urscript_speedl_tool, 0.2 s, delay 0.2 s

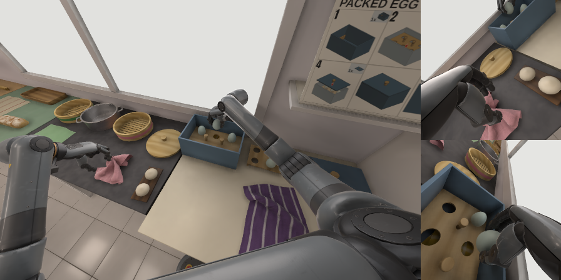R 35 519 593, 8 99 10, -83 1 56, 42, tips 17 16 123, 26 74 125, 6 74 125, -13 42 57. L -460 499 323, 1 100 0, -47 0 -88, 44, tips 16 -16 124, 26 -77 125, 6 -77 124, -13 -40 67. Base. Camera 1456, 0 74 67, 100 0 0

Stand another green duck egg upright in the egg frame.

speedl(in_tool([0.000, 0.000, 0.000, 0.00, 0.00, 0.00]), a=5) # right
rq_move(183) # right
set_thumb([-0.005, 0.004, -0.002]) # right
set_index([0.000, 0.000, 0.000]) # right
set_middle([0.000, 0.000, 0.000]) # right
set_ring([-0.001, 0.009, -0.007]) # right
speedl(in_tool([0.000, 0.000, 0.000, 0.00, 0.00, 0.00]), a=5) # left
rq_move(139) # left
set_thumb([0.000, 0.000, 0.000]) # left
set_index([0.000, 0.000, 0.000]) # left
set_middle([0.000, 0.000, 0.000]) # left
set_ring([0.000, 0.000, 0.000]) # left
set_base([0.000, 0.000, 0.00])
